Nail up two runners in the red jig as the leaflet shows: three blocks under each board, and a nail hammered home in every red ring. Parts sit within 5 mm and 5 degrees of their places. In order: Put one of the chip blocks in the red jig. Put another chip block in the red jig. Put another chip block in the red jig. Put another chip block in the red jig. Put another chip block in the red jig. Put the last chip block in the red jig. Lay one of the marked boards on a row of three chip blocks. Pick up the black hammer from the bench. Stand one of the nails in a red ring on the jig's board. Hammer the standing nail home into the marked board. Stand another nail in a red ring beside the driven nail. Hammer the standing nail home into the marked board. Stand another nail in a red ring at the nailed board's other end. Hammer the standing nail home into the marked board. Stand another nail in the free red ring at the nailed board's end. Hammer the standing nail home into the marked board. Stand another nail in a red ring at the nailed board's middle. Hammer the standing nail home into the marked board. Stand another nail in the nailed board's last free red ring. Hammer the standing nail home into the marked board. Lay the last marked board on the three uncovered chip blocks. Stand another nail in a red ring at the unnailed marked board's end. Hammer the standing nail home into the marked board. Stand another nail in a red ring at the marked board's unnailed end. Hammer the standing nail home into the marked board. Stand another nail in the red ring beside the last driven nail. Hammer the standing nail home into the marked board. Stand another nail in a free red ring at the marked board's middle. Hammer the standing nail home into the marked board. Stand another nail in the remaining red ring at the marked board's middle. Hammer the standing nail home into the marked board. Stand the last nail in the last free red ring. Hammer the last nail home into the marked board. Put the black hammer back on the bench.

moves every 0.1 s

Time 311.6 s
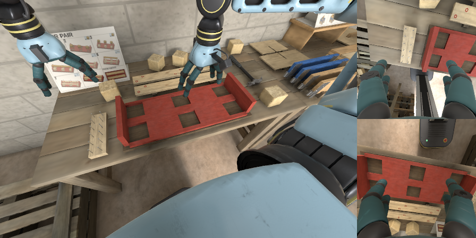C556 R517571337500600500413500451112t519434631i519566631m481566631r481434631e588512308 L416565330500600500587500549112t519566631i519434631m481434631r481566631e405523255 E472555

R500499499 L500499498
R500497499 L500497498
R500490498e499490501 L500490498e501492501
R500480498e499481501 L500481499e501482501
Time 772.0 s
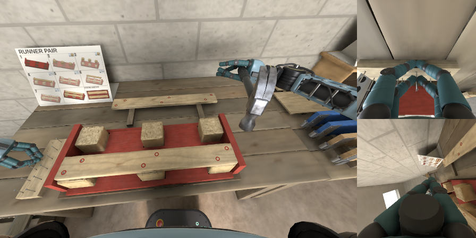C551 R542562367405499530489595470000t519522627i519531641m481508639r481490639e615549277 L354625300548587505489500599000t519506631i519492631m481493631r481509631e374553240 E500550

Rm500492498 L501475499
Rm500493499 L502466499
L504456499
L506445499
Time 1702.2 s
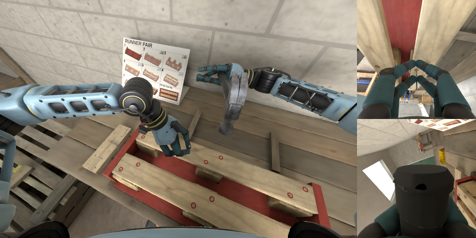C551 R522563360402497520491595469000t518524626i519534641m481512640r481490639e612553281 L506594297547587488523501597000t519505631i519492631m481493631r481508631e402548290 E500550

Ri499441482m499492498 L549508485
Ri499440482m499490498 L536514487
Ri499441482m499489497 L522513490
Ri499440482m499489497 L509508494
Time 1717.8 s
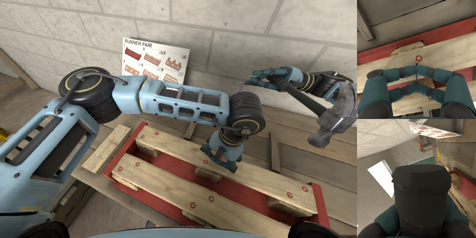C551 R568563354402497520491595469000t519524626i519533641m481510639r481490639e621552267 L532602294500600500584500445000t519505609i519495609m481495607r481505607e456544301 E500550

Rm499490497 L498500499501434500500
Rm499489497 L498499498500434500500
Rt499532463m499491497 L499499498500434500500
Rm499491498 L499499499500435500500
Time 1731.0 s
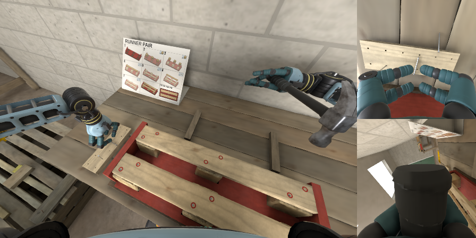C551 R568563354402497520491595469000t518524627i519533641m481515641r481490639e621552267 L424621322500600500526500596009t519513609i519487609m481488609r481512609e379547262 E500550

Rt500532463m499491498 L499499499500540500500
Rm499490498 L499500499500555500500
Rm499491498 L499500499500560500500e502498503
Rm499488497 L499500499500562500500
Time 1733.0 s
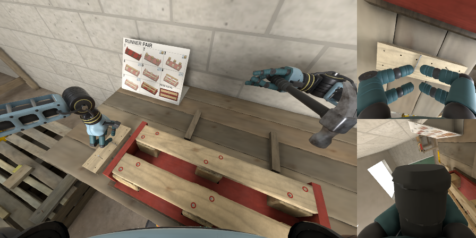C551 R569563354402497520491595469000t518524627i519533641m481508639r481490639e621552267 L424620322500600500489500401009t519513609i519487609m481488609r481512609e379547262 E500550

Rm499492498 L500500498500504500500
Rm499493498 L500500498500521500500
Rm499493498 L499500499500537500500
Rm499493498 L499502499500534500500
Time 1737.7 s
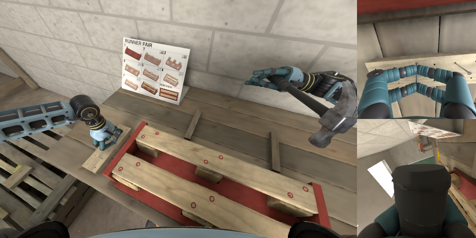C551 R568563354402497520491595469000t519524627i519533641m481509639r481490639e621552267 L424628322500600500453500412000t519505608i519496608m481495608r481505608e380548264 E500550

Rm499494499 L498497499500499500500
Rm499492499 L497495499500497500500
Rm499492499 L494490500500493500500
Rt500532463m499491498 L491485501500489500500t500498499m500502499r500498499
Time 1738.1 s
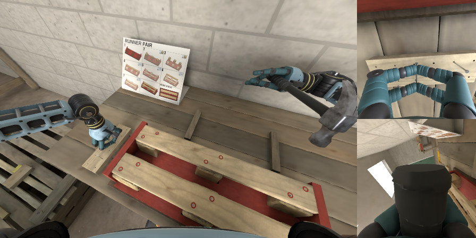C551 R568563354402497520491595469000t519524627i519533641m481515641r481490639e621552267 L424627322499600500456500410000t519505608i519496608m481495608r481505608e379548263 E500550

Rm499490498 L489481502500486500500
Rm499489498 L489480502500482499500
Rm499487497 L492486501500468500500
Rt499532463m499487497 L496493500500453500500
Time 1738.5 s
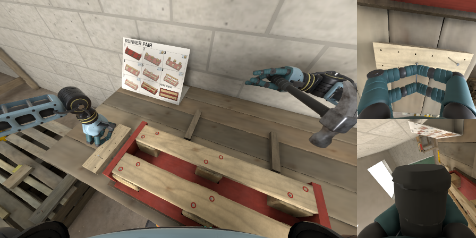C551 R569563354402497520491595469000t519524627i519533641m481513640r481490639e621552267 L420620323500600500478500402000t519505609i519495609m481495608r481505608e378547261 E500550

Rm499487497 L499498499500442500500e501498502
Rm499489497 L499500499500438500500
Rm499490497 L499500498500436500500
Rm499490497 L499500499501436500500
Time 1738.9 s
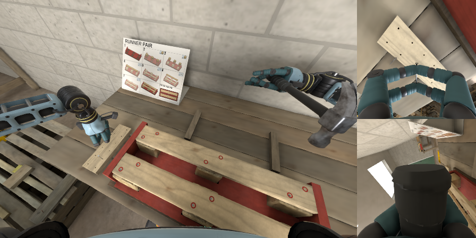C551 R568563354402497520491595469000t518524627i519533641m481508639r481490639e621552267 L420620323500600500548500412000t519505609i519495609m481495608r481505608e378547261 E500550

Rm499491498 L499500498501436500500
Rm499492498 L500499499501437500500e500498500
Rm499493499 L500499499501437500500
Rm499492498 L500499499500437500500
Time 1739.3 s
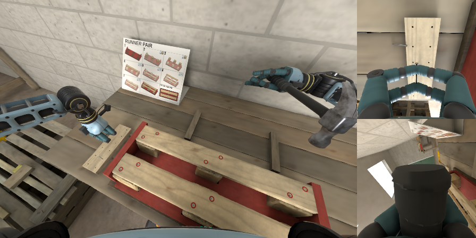C551 R568563354402497520491595469000t518524627i519533641m481509639r481490639e621552267 L420620323500600500596501471000t519505609i519495609m481495608r481505608e378547261 E500550

Rm499492498 L499500499500436500500
Rt500532463m499491498 L499500499500436499500
Rm499492498 L499499499501436500500e501498501
Rm499492498 L499500498501440500500
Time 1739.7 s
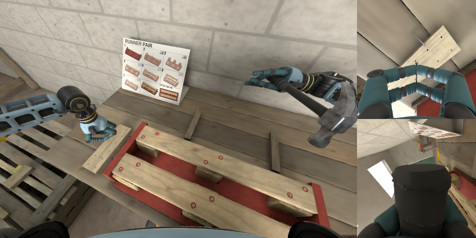C551 R568563354402497520491595469000t518524627i519533641m481511640r481490639e621552267 L420620323500600500588500547000t519505609i519495609m481495608r481505608e378548261 E500550

Rm499491498 L500499498500458500500
Rm499491498 L500500499500479500500
Rm499491498
Rm499490498
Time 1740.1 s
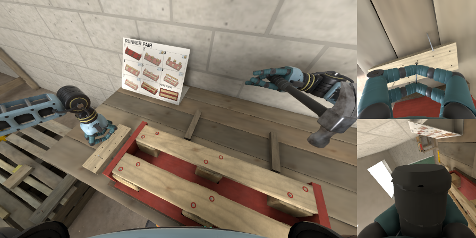C551 R568563354402497520491595469000t518524627i519533641m481511640r481490639e621552267 L420620323500600500565500576000t519505609i519495609m481495608r481505608e378547261 E500550

Rm498490498 L499499499500500500500
Rt501532463m498489497 L499499498500496500500
Rm498488497 L499499499500478500500
Rm498488497 L499500499500458500500
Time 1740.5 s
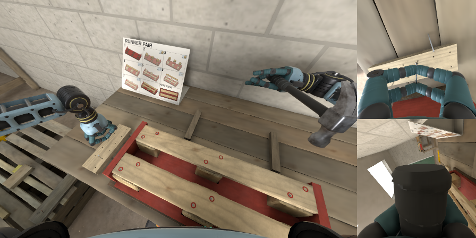C551 R568563354402497520491595469000t519524627i519533641m481510640r481490639e621552267 L420620323500600500559500580000t519505609i519495609m481495608r481505608e378547261 E500550

Rm498490498 L500500499500443500500
Rm498491498 L500500498501438500500e500498500
Rm498491498 L499499498501437500500
Rt500532463m498492498 L499499499501436500500
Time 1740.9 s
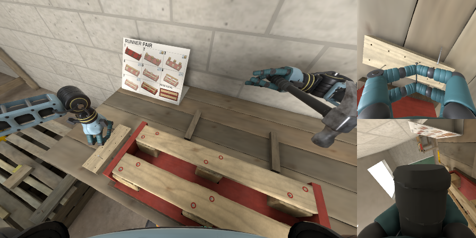C551 R569563354402497520491595469000t519524627i519533641m481510640r481490639e621552267 L420620323499600500492499600000t519505609i519495609m481495608r481505608e378547261 E500550

Rm498492498 L499500499500436499500
Rm498491498 L500500499500436499500m500503498
Rt499532463m498491498 L500500499500437500500e501498502
Rm498490498 L499499499500437500500
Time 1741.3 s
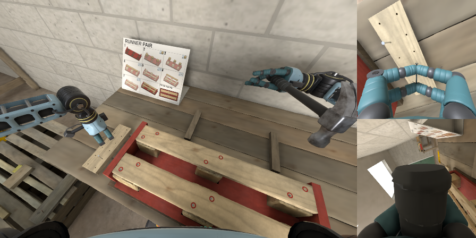C551 R568563354402497520491595469000t519524627i519533641m481512640r481490639e621552267 L420620323500600500425500566000t519505609i519495609m481495608r481505608e378548261 E500550

Rm498490498 L499499499500437500500
Rm498490498 L499500499500439499500
Rm498491498 L499500499499455499500
Rm498490498 L498500499497473499500
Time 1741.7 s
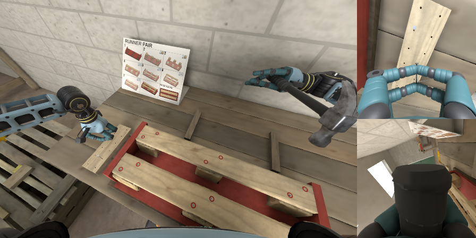C551 R568563354402497520491595469000t518524627i519533641m481514640r481490639e621552267 L420620323500600500400500500000t519505609i519495609m481495608r481505608e378548261 E500550

Rm498489497 L496501500494484498500
Rm498489497 L494502501492485497500
Rm498488497 L493502501491483496500i500502499r500497498
Rm498488497 L493502501491481495500e504499508
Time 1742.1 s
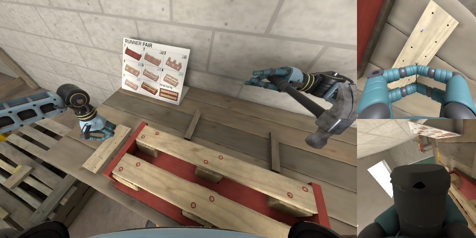C551 R568563354402497520491595469000t518524627i519533641m481510639r481490639e621552267 L419621323504600492402502480000t519505609i519495609m481495608r481505608e379548263 E500550

Rt500532463m498487496 L493502501491481495500e505499510
Rm498488496 L492502502490481496500e505500510
Rm498489497 L492503501490481496500e505500509
Rm498491497 L493503501490481496500
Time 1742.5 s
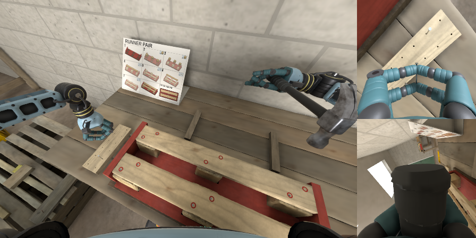C551 R568563354402497520491595469000t518524627i519533641m481505638r481489639e621552267 L416622324513597481410504457000t519505609i519495609m481495608r481505608e381548266 E500550

Rm498492498 L493502501491481496500
Rm498492498 L493502501491483496500
Rm498493498 L495501500494488497500
Rm498493498 L497501500
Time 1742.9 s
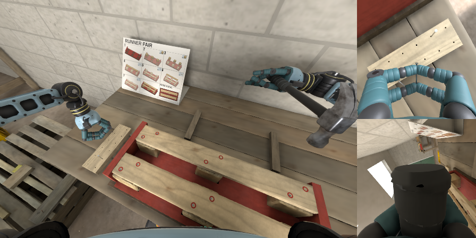C551 R568563354402497520491595469000t518524627i519533641m481506638r481489639e621552267 L415623324522594475421502439000t519505609i519495609m481495608r481505608e382548267 E500550

Rm498493498
Rt501532463m498494499
Rm498494499
Rm498493499 L499500498500499500500
Rm498493499 L497502499497493498500
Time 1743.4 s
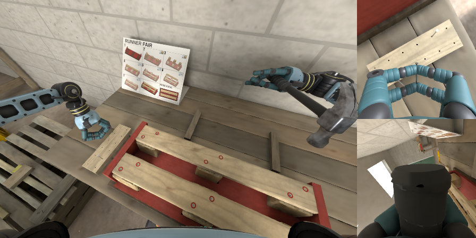C551 R568563354402497520491595469000t519524627i519533641m481510640r481489639e621552267 L414623324523594475422502437000t519505609i519495609m481495608r481505608e382548267 E500550

Rm498493499 L495505500495487497500
Rm498491498 L493507501494482495500
Rt500532463m498489498 L492509500494481495500
Rm498489498 L492511500495480494500
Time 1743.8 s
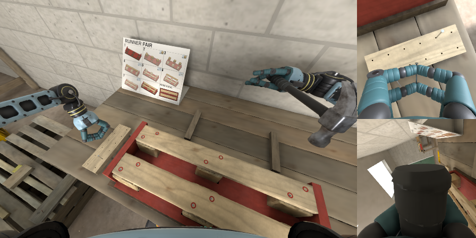C551 R568563354402497520491595469000t519524627i519533641m481513640r481489639e621552267 L413625325532591474435501424000t519505609i519495609m481495608r481505608e382550268 E500550

Rm498489498 L493513499495480494500
Rm498488497 L493514500496479494500
Rt499532463m498487497 L494515500497481495500
Rm498488497 L496514499498486496500
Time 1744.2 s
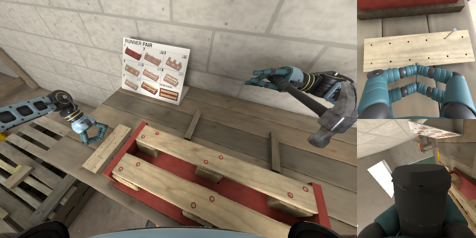C551 R569563354402497520491595469000t519524627i519533641m481511640r481489639e621552267 L411630325545587478455500411000t519505609i519495609m481495608r481505608e381553266 E500550

Rm498490497 L498513498499492498500
Rm498491498 L500508498500496499500
Rm498491498
Rm498490498
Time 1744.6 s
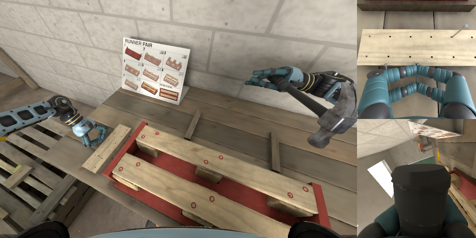C551 R568563354402497520491595469000t518524627i519533641m481509639r481489639e621552267 L410633325548586481462500407000t519505609i519495609m481495608r481505608e381554266 E500550

Rm498492498 L500500498500500500500
Rm498492498
Rm498492498
Rm498492498
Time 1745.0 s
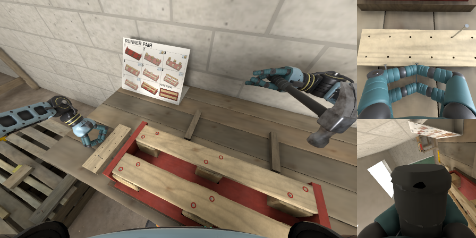C551 R569563354402497520491595469000t518524627i519533641m481510639r481489639e621552267 L411633325548586481462500407000t519505609i519495609m481495608r481505608e381554266 E500550

Rt500532463m498492498
Rm498492498 L500501499
Rm498493499 L500502498
Rm498493499 L499503498
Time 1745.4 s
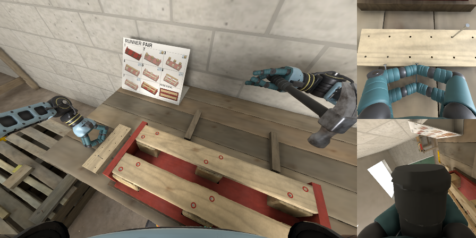C551 R569563354402497520491595469000t518524627i519533641m481509639r481489639e621552267 L411634325548586481462500407000t519505609i519495609m481495608r481505608e381554266 E500550

Rm498493499
Rm498491498
Rm498489498 L500500499
Rm498488497
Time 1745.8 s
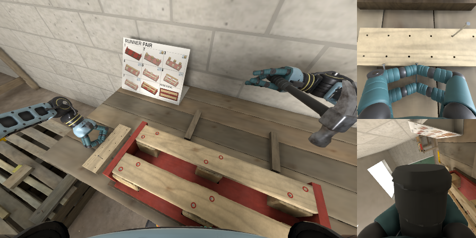C551 R568563354402497520491595469000t518524627i519533641m481514640r481489639e621552267 L410634325548585481462500407000t519505609i519495609m481495608r481505608e381555266 E500550

Rm498488497 Lt500499499i500501500m500501499r500498499
Rt501532463m498488497 Lt500499500i500499500m500500501r500499500
Rm498490498 Lt500502500i500498500m500498500r500502500
Rm498491498 Lt500505500i500495500m500495500r500505500
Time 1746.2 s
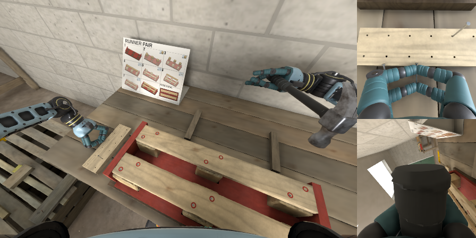C551 R569563354402497520491595469000t519524627i519533641m481510640r481489639e621552267 L410634325548585481462500407000t519505608i519494608m481494608r481505608e381555266 E500550

Rm498492498 Lt500508500i500492500m500493500r500508500
Rm498491498 Lt500508500i500492500
Rt500532463m498492498 Lt500507501i500493501m500497501r500504501
Rm498492498
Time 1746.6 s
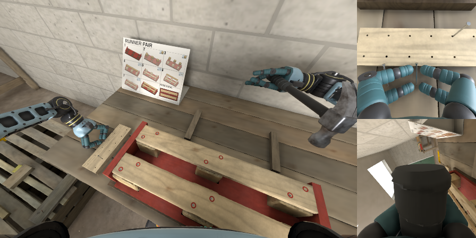C551 R569563354402497520491595469000t519524627i519533641m481511640r481489639e621552267 L410634325548585481462500407011t519514608i519487608m481488609r481512609e381555266 E500550

Ri499441482m498491498
Ri499441482m498491498 Lt500499500i500501500m500501499r500498499
Ri499441482m498491498 L500500499t500497499i500505498m500505497r500495497
Rt499532463i499441482m498491498 Lt500494497i500509495m500508495r500492495
Ri499441482m498490498 Li500508495m500507495r500493495
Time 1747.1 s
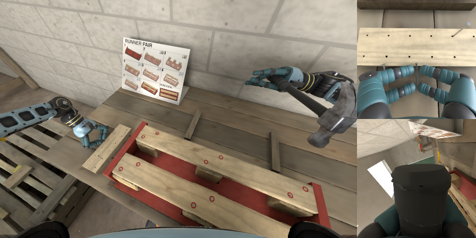C551 R569563354402497520491595469000t519524627i519533641m481511640r481489639e621552267 L411634325548585481462500407006t519512607i519490607m481492607r481508606e381555266 E500550

Ri499441482m498490498 Lt500501502i500498503m500495503r500504503
Ri499441482m498489497 L499498499i500495504
Ri499441482m498488497 L497496500
Ri499441482m498489497 L496492501500501500500r500503501
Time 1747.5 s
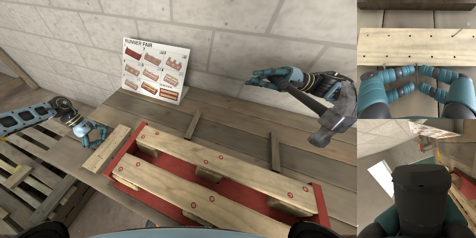C551 R569563354402497520491595469000t518524627i519533641m481510640r481489639e621552267 L410634325548586481462500407007t519512609i519489608m481488609r481511609e381554266 E500550

Ri499441482m498490497 L494487502500502500500m500499500
Ri499441482m498492498 L495483503502505502500
Ri499441482m498491498 L497482505504509505500
Ri499441482m498491498 L500481506506514508500
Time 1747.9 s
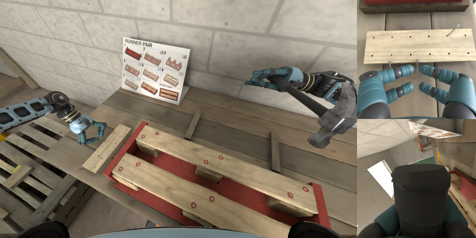C551 R569563354402497520491595469000t518524627i519533641m481508639r481489639e621552267 L409629326545587480457501409008t519513609i519488609m481487609r481513609e381553266 E500550

Ri499441482m498492498 L503481507506517509500
Rt500532463i499441482m498493498 L504481507507518510500
Ri499441482m498494498 L504482507507519510500
Ri499441482m498493498 L503483507508518510500
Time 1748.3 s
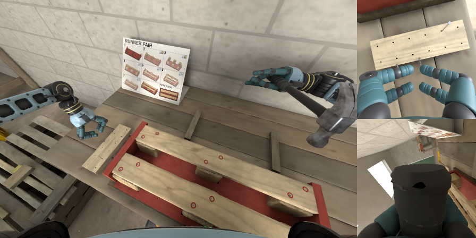C551 R568563354402497520491595469000t518524627i519533641m481509639r481489639e621552267 L409623329530593479439502421008t519513609i519488609m481487609r481513609e382550268 E500550

Ri499441482m498494499 L503485507508518509500
Ri499441482m498494499 L504486507509518509500
Ri499441482m498493499 L503488507509518509500e503490504
Ri499441482m498491498 L503489507510518508500
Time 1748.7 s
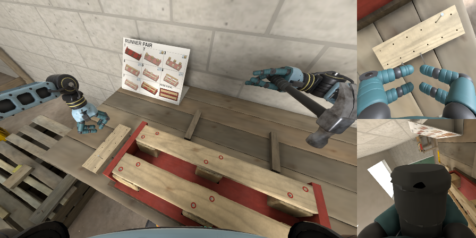C551 R568563354402497520491595469000t518524627i519533641m481512640r481489639e621552267 L410618332515598484423501436008t519513609i519488609m481487609r481513609e382547269 E500550

Ri499441482m498491498 L502491507511518507500
Rt501532463i499441482m498490498 L502492506511518507500
Ri499441482m498491498 L502492506512518507500
Ri499441482m498490498 L502494505510514506500
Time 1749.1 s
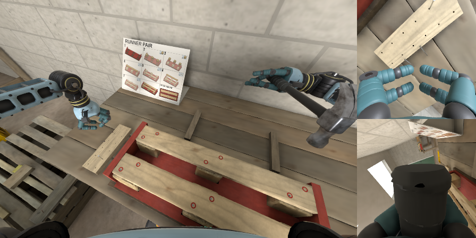C551 R568563354402497520491595469000t519524627i519533641m481513640r481489639e621552267 L411616335503600495411501455008t519513609i519488609m481487609r481513609e382545267 E500550

Ri499441482m498489498 L501496503506508503500
Ri499441482m498489498 L500498500502503501500
Ri499441482m498487497
Rt500532463i499441482m498486497 L499500499
